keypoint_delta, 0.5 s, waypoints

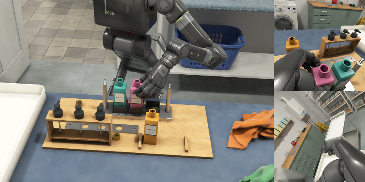R -408 396 1276, 15 18 -97, -98 17 -12, 96, tips 15 -12 123, 21 106 124, 4 106 125, -13 107 122, -28 104 102. L 26 792 1116, -69 72 7, 10 0 100, 48, tips 15 -14 124, 21 -77 126, 4 -77 126, -12 -77 122, -28 -72 109. Base. Camera 933, 2 59 81, 100 -3 0

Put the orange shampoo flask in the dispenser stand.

R500500500 L522445482503500529497500472t500513500i500484500m500484500r500484500l500478498 B500500500
